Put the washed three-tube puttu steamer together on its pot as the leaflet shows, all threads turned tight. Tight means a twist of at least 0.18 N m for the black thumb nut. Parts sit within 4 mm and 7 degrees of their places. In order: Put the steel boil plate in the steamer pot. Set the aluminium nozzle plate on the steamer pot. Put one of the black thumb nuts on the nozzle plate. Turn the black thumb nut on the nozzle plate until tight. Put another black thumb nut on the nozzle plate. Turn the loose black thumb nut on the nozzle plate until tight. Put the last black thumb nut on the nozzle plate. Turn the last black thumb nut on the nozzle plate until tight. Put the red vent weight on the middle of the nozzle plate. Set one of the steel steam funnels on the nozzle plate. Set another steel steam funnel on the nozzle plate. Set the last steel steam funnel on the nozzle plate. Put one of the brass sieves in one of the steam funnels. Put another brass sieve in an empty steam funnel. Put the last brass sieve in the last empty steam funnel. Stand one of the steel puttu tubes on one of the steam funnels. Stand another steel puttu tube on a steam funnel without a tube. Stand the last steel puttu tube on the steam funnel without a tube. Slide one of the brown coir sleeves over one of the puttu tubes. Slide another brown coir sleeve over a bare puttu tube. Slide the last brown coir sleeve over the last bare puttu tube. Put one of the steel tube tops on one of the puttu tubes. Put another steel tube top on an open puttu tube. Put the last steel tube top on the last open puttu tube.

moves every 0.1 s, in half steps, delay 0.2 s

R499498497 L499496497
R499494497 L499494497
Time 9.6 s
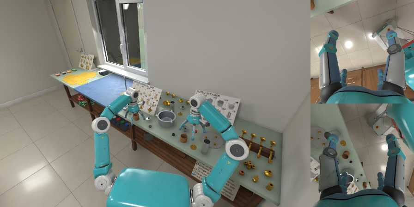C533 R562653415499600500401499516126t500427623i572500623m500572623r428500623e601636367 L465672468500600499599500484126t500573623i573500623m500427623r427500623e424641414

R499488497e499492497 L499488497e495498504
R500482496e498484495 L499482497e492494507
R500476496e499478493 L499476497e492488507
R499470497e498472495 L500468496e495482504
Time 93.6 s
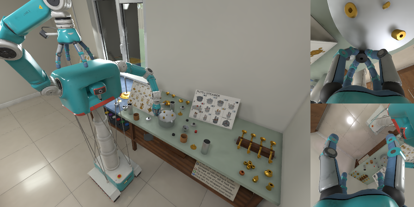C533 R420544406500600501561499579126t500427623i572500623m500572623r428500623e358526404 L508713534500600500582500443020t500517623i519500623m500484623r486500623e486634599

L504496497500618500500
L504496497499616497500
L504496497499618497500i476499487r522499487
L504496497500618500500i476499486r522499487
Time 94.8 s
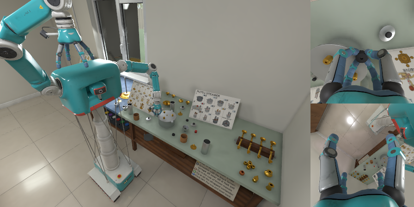C533 R421544406500600501561499579126t500427623i572500623m500572623r428500623e358526404 L508713534499600500401499513020t500517623i518500623m500484623r486500623e495620594

L496496500500586500500t500484491i476497486m500521488r521497487
L496496500500556500500i476497486r521497487
L496496500500528500500i476497486r521497487
Li475497486r521497487
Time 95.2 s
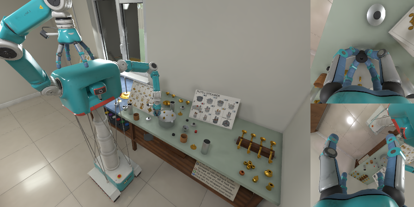C533 R421544406500600501561499579126t500427623i572500623m500572623r428500623e358526404 L509713534499600500434499575020t500517623i518500623m500484623r485500623e497618592

Li475497486r521497487
Li475497486r521497487
Lt500488494i481498490m500516491r517498491
Lt500496498i493499497m500506497r506499497
L493496501t500501500i501500500m500499500r499500500
Lt500502500i502500500m500498500r498500500
L493498501500492500500t500503500i503500500m500497500r498500500
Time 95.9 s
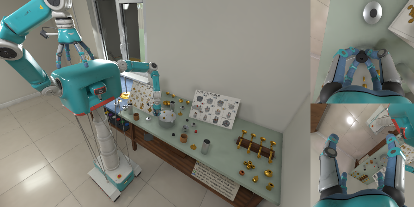C533 R421544406500600501561499579126t500427623i572500623m500572623r428500623e358526404 L508713534499600500440499580021t500518623i519500623m500483623r485500623e497617592

L495498502500452500500t500504500i504500500m500497500r497500500
L497498501499412502500t500505500i505500500m500494500r492500499
L497498501499396502500t500504500r492500499
L499498502500392500500r495500500
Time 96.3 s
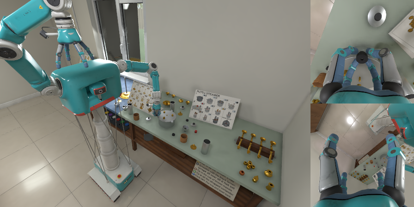C533 R421544406500600501561499579126t500427623i572500623m500572623r428500623e358526404 L508713534499600500422499563029t500522623i522500623m500479623r480500623e496618593

L500496500500390500500
L500498500500392500500
L499498502500392500500
L499498502500392500500
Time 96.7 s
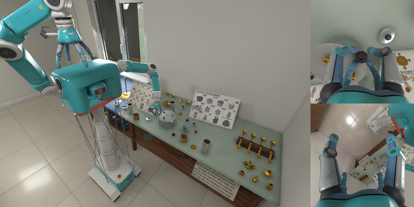C533 R421544406500600501561499579126t500427623i572500623m500572623r428500623e358526404 L508712534499600500401499486036t500525623i525500623m500475623r474500623e494621594

L499498502497392501500
L499498502497392501500
L497498501500392500500
L498498499500392500500e492514502
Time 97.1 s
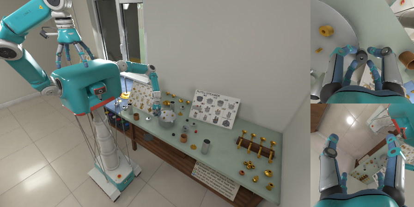C533 R421544406500600501561499579126t500427623i572500623m500572623r428500623e358526404 L508713534499600498443498418036t500525623i525500623m500475623r474500623e492624596

L500496500500390500500
L500496500500390500500
L497498501499392502500
L499498502499392502500
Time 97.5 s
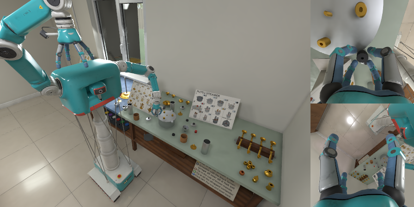C533 R421544406500600501561499579126t500427623i572500623m500572623r428500623e358526404 L508712534500600499521499402036t500525623i525500623m500475623r474500623e490628598

L499498502500392500500
L500498500500392500500
L500498500500392500500
L499498502500392500500
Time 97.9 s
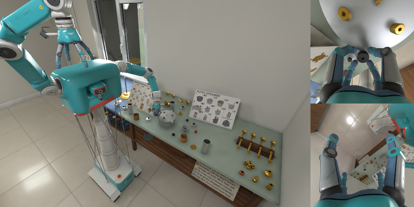C533 R421544406500600501561499579126t500427623i572500623m500572623r428500623e358526404 L508712534501600499586499449036t500525623i525500623m500475623r474500623e486633599

L497498501500392500500
L497498501500392500500
L499498502500392500500
L500498500500392500500
